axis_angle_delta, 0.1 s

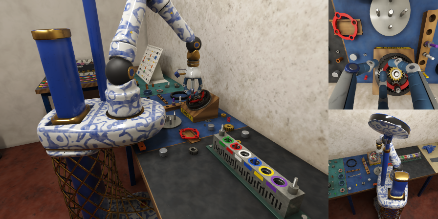R 380 221 153, -1 -1 -100, 18 98 -1, 26, tips 0 -21 146, 18 11 147, -18 10 147. Base. Camera 219 -753 509, 1 91 -41, 100 -2 -4

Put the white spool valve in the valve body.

position: -1.7 6.6 -0.3; rotation: 0.97 0.21 0.09 0.5; gripper: 2.7; thumb: 0.0 0.0 0.0; index: 0.0 0.0 0.0; middle: 0.0 0.0 0.0
